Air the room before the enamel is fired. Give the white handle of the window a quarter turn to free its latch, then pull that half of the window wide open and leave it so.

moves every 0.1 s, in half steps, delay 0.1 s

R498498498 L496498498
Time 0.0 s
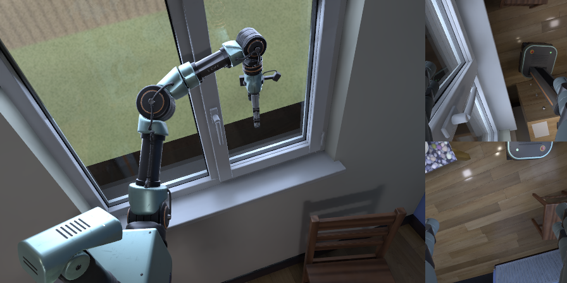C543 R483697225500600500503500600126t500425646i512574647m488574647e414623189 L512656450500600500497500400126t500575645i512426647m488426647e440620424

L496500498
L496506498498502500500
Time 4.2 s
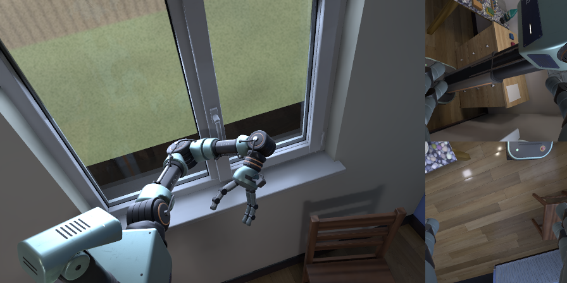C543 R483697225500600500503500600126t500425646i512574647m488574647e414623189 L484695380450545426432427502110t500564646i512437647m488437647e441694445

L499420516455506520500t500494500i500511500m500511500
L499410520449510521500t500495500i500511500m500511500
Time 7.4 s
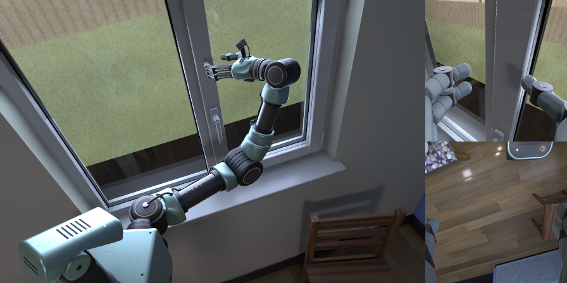C543 R483697225500600500503500600126t500425646i512574647m488574647e414623189 L485613460426513566566500575056t500537645i512464646m488464646e496677408

R498518498e500516504 L496516498e502520498
R498526498e500524506 L498526498e502528498
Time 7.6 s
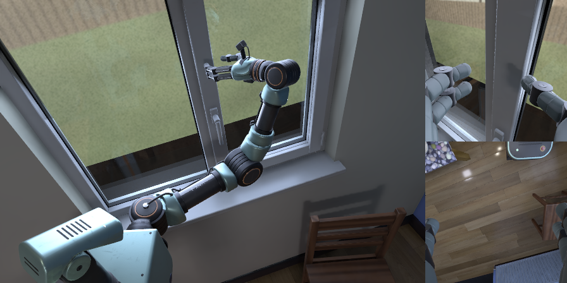C543 R483699225500600500503500600126t500425646i512574647m488574647e414624188 L485615459426513566566500575056t500537645i512464646m488464646e496678408

R498534500e500532502 L498534500e502534498
R496542500e502542500 L498542500e500544500
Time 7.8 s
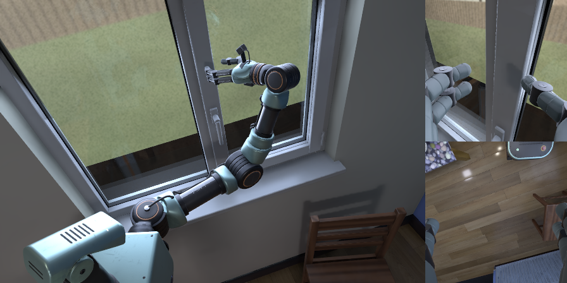C543 R483702225500600500503500600126t500425646i512574647m488574647e414627188 L485618459426513566566500575056t500537645i512464646m488464646e496681408

R496548500e504548496 L496548500e498550502
R496554498e508552492 L496552500e498554504
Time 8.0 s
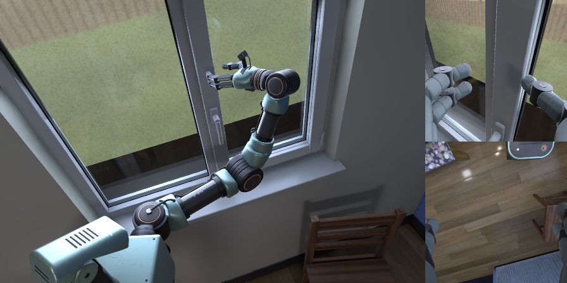C543 R483707225500600500503500600126t500425646i512574647m488574647e414631188 L485623460426513566566500575056t500537645i512464646m488464646e496685408

R496550498e506548496 L496548500e498550502
R498542498e502542502 L496542498e500544498
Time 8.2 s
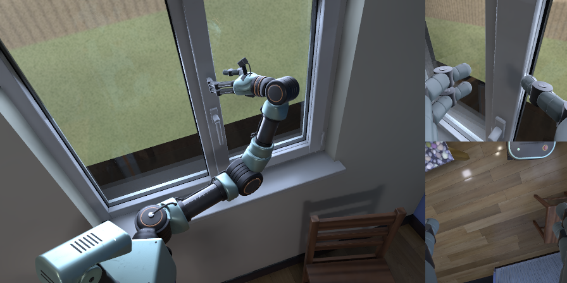C543 R483713225500600500503500600126t500425646i512574647m488574647e415637187 L485628460426513566566500575056t500537645i512464646m488464646e496690409

R498542500e500542502 L496542498e500544498
R496544500e502544500 L496544500e500546498
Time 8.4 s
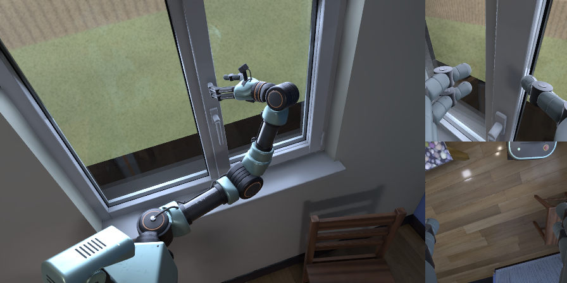C543 R483717225500600500503500600126t500425646i512574647m488574647e415642187 L485633459426513566566500575056t500537645i512464646m488464646e496695409

R496542500e500542502 L498544500e502544498
R498540498e500540504 L498542500e502542498
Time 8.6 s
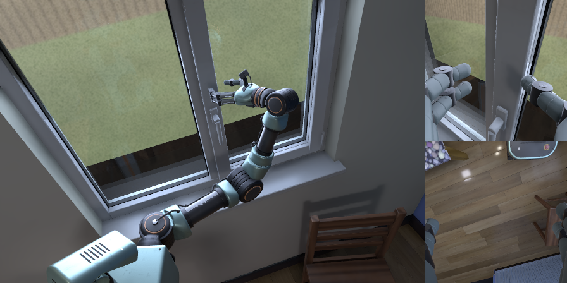C543 R483722225500600500503500600126t500425646i512574647m488574647e415647187 L485638460426513566566500575056t500537645i512464646m488464646e496700409

R498544498e502542502 L498544500e500546498
R498544500e502542502 L496542500e500544498
